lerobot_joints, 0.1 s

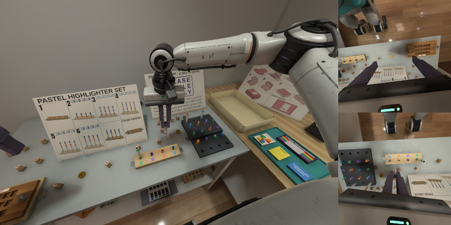R joints 110 30 -105 99 -73 83 -102, 454 -116 961, 0 0 -100, 22 98 0, 11. L joints 125 64 -96 109 -67 109 -132, 380 315 1093, 0 0 -100, 0 100 0, 128. Torso joints 337. Base. Head -19 42. Camera 149 -27 1313, 70 -24 -67, -33 -95 0
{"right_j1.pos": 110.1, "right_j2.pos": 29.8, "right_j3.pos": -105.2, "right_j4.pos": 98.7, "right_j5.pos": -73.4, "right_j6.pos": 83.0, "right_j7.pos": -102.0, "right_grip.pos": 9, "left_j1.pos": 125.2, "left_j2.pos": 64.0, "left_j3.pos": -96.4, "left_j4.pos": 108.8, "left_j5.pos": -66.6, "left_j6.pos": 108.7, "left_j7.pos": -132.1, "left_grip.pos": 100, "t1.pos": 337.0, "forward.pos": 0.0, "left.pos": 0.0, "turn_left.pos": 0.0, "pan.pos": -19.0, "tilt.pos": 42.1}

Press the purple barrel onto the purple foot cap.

{"right_j1.pos": 108.5, "right_j2.pos": 23.5, "right_j3.pos": -104.9, "right_j4.pos": 98.9, "right_j5.pos": -73.9, "right_j6.pos": 80.4, "right_j7.pos": -95.8, "right_grip.pos": 0, "left_j1.pos": 125.3, "left_j2.pos": 63.9, "left_j3.pos": -96.4, "left_j4.pos": 108.7, "left_j5.pos": -66.6, "left_j6.pos": 108.7, "left_j7.pos": -132.1, "left_grip.pos": 100, "t1.pos": 335.8, "forward.pos": -0.1, "left.pos": 0.1, "turn_left.pos": 0.0, "pan.pos": -18.8, "tilt.pos": 42.0}
